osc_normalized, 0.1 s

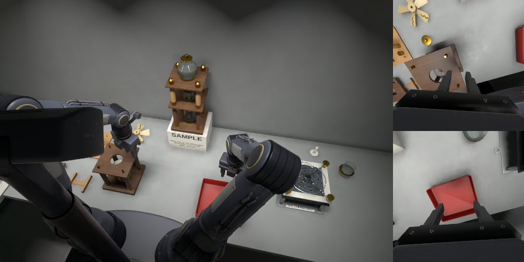R 382 -278 981, 1 0 -100, -23 -97 0, 72. L 391 152 1025, 0 0 -100, -40 -92 0, 33. Base. Camera -148 -264 1887, 63 15 -77, 21 -98 -2

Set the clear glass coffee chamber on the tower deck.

[-0.002, 0.003, 0.002, 0.000, 0.000, 0.000, -0.30, -0.002, 0.003, 0.000, 0.000, 0.000, 0.000, 0.40, 0.030, -0.187, 0.001]
